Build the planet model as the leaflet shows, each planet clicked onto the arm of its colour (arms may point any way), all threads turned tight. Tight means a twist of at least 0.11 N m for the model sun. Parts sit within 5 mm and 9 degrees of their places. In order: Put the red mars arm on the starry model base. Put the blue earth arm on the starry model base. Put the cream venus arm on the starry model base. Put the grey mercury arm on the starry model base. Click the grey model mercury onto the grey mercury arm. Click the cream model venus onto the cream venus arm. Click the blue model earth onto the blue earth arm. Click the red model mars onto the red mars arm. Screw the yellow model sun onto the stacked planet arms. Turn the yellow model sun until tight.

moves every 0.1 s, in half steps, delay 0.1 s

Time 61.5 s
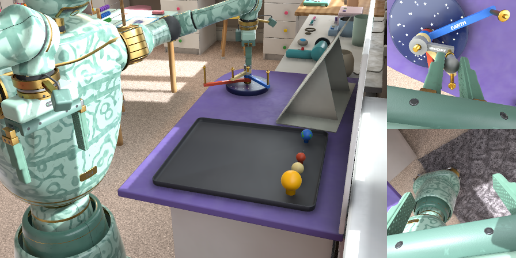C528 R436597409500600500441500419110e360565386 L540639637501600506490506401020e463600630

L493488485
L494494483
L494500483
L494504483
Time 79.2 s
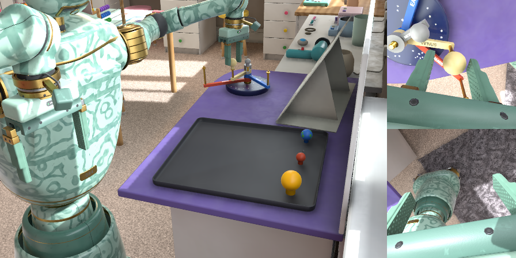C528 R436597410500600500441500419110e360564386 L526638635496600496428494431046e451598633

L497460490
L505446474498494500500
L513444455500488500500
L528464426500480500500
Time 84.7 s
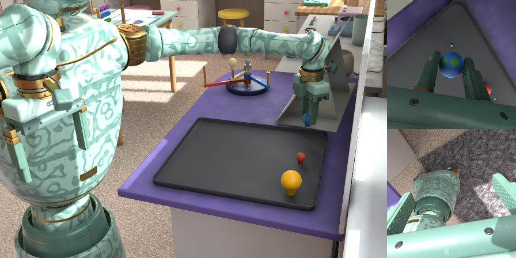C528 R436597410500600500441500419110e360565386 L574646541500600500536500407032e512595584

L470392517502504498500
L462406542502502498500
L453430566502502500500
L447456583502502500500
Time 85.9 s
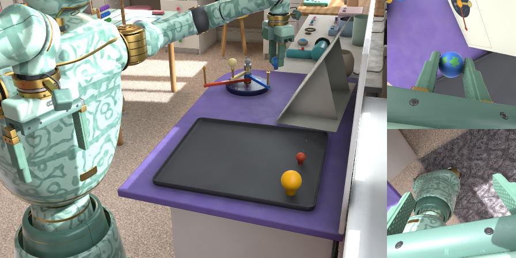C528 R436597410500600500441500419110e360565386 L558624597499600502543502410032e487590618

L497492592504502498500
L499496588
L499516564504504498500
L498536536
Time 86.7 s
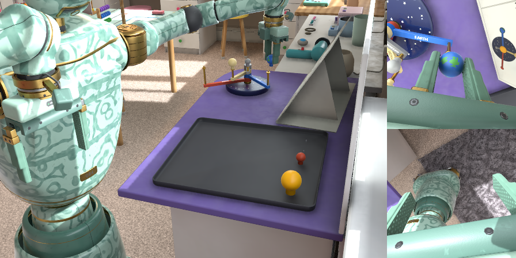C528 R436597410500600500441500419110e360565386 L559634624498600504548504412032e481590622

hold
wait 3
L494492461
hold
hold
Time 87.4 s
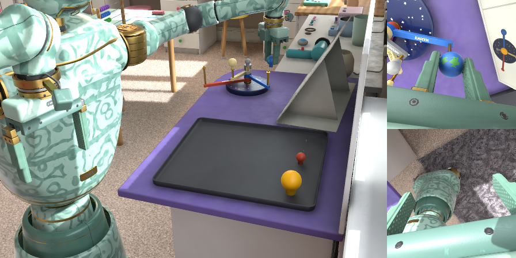C528 R436597410500600500441500419110e360565386 L559634623498600503548504412032e481590622

hold
L488498465
L480502464
L478504464500512498500
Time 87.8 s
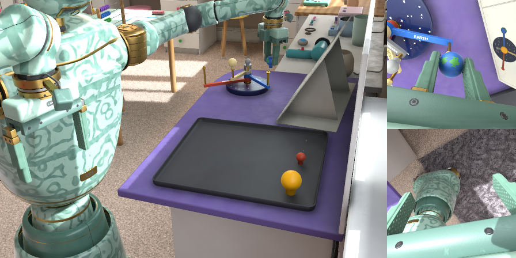C528 R436597410500600500441500419110e360565386 L558635623498600504548504412032e481590622

L482504464
L489504467
L495504469
L497504472
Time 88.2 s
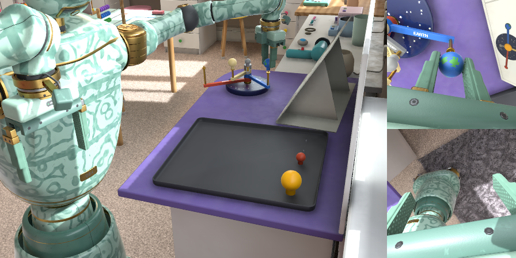C528 R436597410500600500441500419110e360565386 L557637622498600503548504412032e478590624

L495504473
L493504473
L493506473
hold
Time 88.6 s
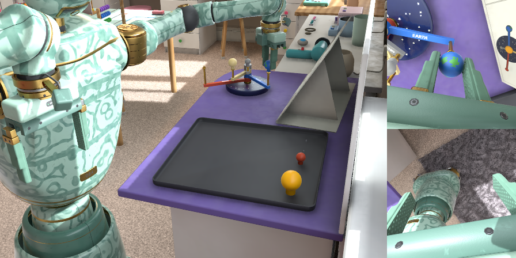C528 R436597410500600500441500419110e360565386 L557638623498600503548504412032e478590624

hold
L491496469
hold
L491498469
L493506467504512502500
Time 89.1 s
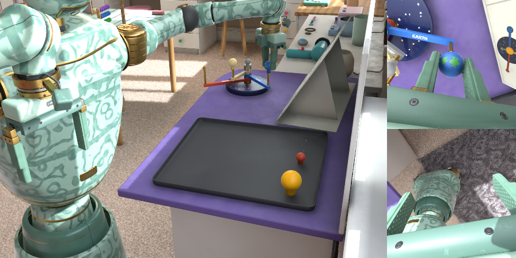C528 R436597410500600500441500419110e360565386 L557639623498600503548504412032e478590624

L494516465506512505500
L494520465506512505500
L493522467504510502500
L493522467504510502500
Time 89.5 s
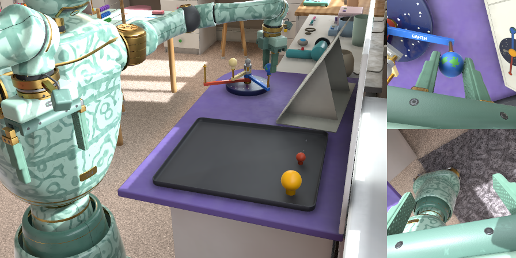C528 R436597409500600500441500419110e360565386 L557641622496600507548508412032e480590623

L491522469
L491520469
L491516471
L491502473496512500500
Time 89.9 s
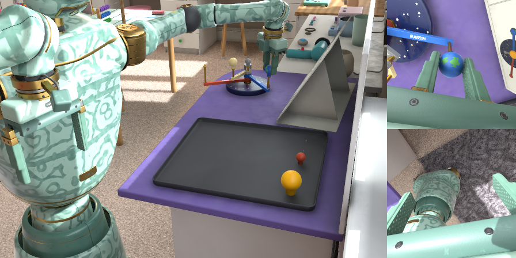C528 R436598409500600500441500419110e360565386 L557642621496600509548510413032e481590622

L490490477492512497500
L488482477492512497500
L488478477494512497500
L488480477490510495500
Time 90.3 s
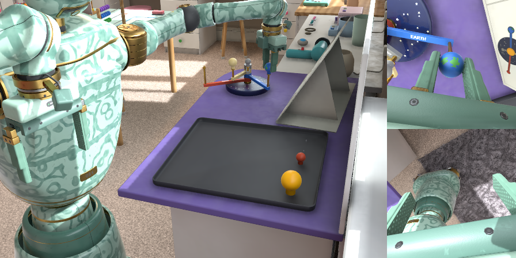C528 R436597410500600500441500419110e360565386 L557640622498600503548503412032e479589624

L488484477489510493500
L489488475493512493500
L491494471
hold
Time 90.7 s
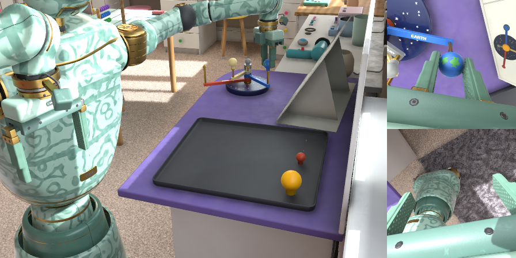C528 R436597410500600500441500419110e360565386 L556638623502600497548497412032e476589625

hold
L493496469
L493496469500512500513
hold
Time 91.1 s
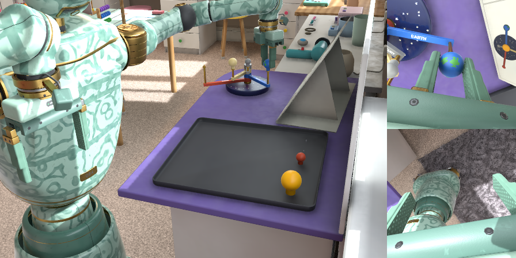C528 R436597410500600500441500419110e360565386 L556638623501600497548497412035e476589625

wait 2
L493494469
L493476469500512498500
L494454465
L493440449502514498500
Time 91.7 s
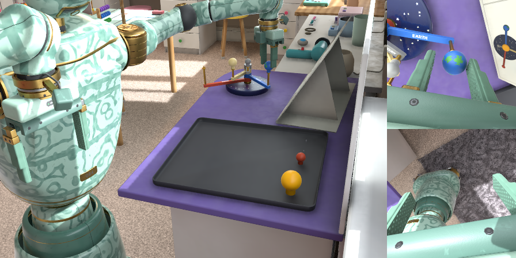C528 R436597410500600500441500419110e360565386 L557636624501600497548497412045e476589625

L495440427
L496462397502516498500
L499486373502518498500
L499500367502520498500
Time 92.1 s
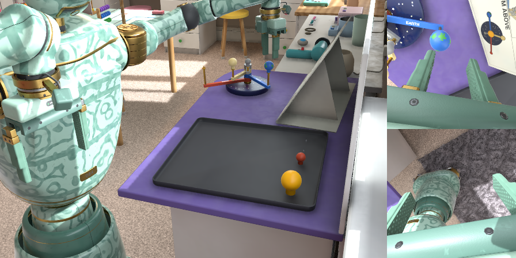C528 R436597410500600500441500419110e360565386 L557626611501600497545497411045e481589622

L499504367502518500500
L497504371502516500500
L497504371500516500500
L499502373500514500500e573506433
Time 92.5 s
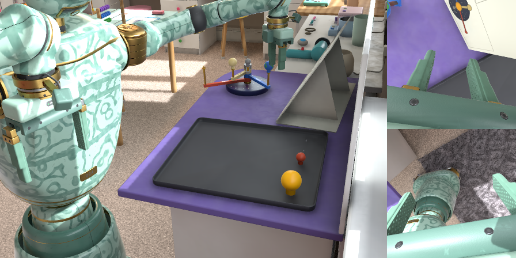C528 R436597410500600500441500419110e360565386 L559628587501600499537498407045e490590615

L501504375500514500500
L500500377500514498500
L498506379500512500500
L500506379500510500500
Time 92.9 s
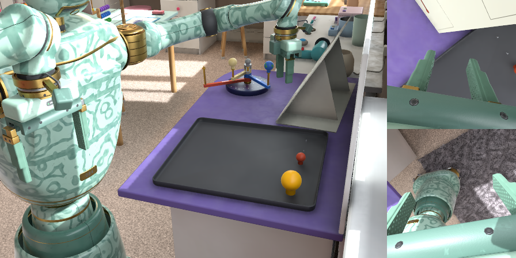C528 R436597410500600500441500419110e360564386 L561630565501600499530499405045e499590607

L502504382498510500500
L504504384498510500500
L504506386500510502500
L502510384500510500500
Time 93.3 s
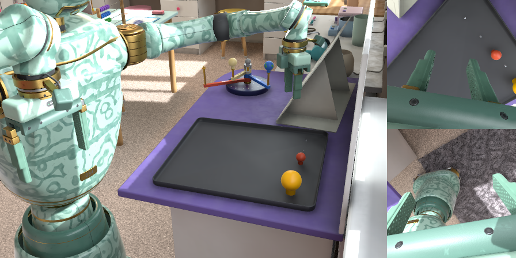C528 R436597410500600500441500419110e360564386 L563632538500600499522499402045e511590586

L502516386500510500500
L500540398500510500500
L501564416498510500500
L500578446498510498500
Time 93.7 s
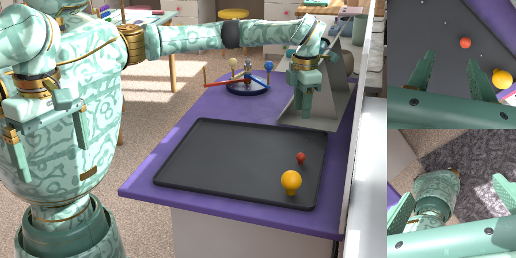C528 R436597410500600500441500419110e360564386 L564636517499600500515500401045e515591572

L497576474498510498500
L495562493500508498500
L494544499500506500500
L496520502
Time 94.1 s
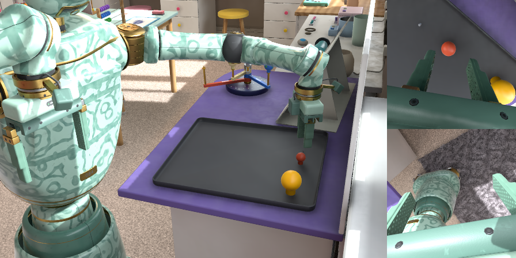C528 R436597410500600500441500419110e360564386 L565653510500600501507501400045e516600565

hold
L494496499
hold
hold
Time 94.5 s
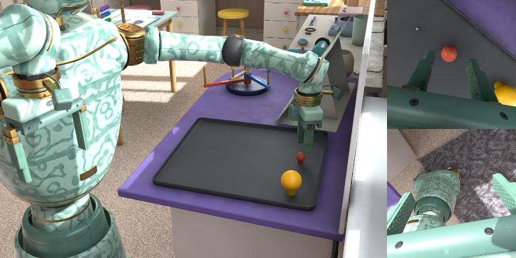C528 R436597410500600500441500419110e360564386 L565655510499600500507500400045e516601565

hold
L494498499
L494498501
hold
hold
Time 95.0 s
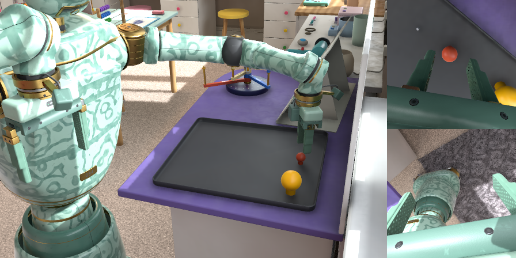C528 R436597410500600500441500419110e360564386 L565655510499600500507500400045e516601566

hold
L488512499500500498493
L484528498
L486536499500500500500
L492534499
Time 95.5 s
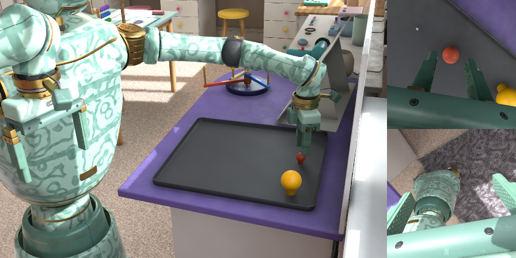C528 R436597410500600500441500419110e360564386 L564660511500600500507500400038e515603567

L494526497
L494518497
hold
hold
